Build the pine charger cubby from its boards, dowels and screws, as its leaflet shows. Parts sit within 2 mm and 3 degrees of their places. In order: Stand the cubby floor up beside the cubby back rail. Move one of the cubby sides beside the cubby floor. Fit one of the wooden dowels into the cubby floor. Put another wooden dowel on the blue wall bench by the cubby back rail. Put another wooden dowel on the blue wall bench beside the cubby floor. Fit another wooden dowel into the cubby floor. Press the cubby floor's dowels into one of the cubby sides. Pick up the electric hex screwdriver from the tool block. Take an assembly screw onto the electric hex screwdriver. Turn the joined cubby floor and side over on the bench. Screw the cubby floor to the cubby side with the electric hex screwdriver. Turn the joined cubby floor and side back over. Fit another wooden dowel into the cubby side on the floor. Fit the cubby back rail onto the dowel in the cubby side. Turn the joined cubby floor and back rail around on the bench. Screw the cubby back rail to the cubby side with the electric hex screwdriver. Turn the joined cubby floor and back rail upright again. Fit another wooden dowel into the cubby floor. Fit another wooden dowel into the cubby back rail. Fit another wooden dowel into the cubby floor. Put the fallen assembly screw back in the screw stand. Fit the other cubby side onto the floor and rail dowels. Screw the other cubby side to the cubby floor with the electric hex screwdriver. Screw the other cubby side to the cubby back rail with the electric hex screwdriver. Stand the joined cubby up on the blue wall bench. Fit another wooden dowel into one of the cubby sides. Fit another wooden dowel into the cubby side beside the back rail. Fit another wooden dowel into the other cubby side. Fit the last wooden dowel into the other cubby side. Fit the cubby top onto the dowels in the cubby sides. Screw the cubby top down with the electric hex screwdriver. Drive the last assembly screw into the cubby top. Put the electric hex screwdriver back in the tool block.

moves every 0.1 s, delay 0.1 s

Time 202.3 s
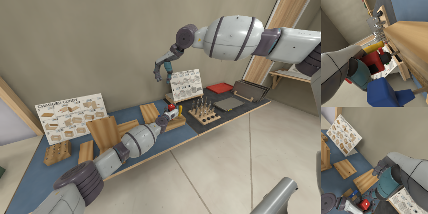C535 R506561407500600500427500569046t521524653i530591655m506591654e622513330 L517632432481508598403510480029t521467654i530417655m505417655e430610288 E473535

L497502506e502497503
Le501497502
hold
hold
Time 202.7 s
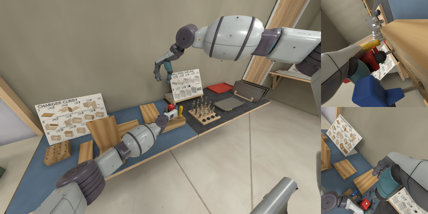C535 R506561407500600500427500569046t521524653i530591655m506591654e622513330 L516633435481508598403510480029t521467654i530417655m505417655e431609289 E473535

hold
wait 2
L499500500
hold
hold
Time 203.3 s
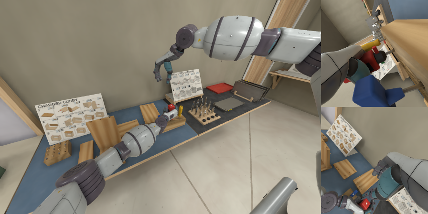C535 R506561407500600500427500569046t521524653i530591655m506591654e622513330 L516633435480508598403510480029t521467654i530417655m505417655e431609289 E473535

hold
Lt497518499i500513498m500514497
Lt496524499i501520493m501519491
Li501520493m501518491
Li500519491m501517489
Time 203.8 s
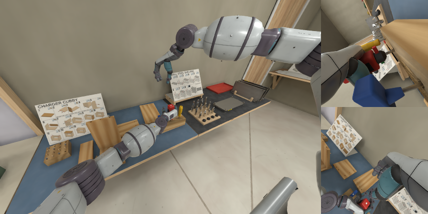C535 R506561407500600500427500569046t521524653i530591655m506591654e622513330 L516633435480508598403510480031t519484653i531433651m506432649e431609289 E473535

Li498517490m501516488
Li497517489m501515487
Li496516488m501514487
Li498512490m500513486
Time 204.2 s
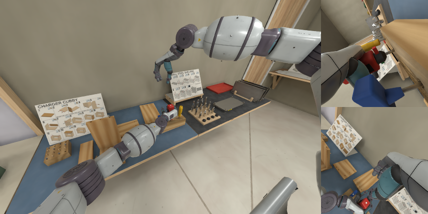C535 R506561407500600500427500569046t521524653i530591655m506591654e622513330 L516633435480508598403510480018t518491653i529454639m507452634e431609289 E473535

Lm500511485
Lm500509486
Lm500505489
L499500499500500500500m500502491
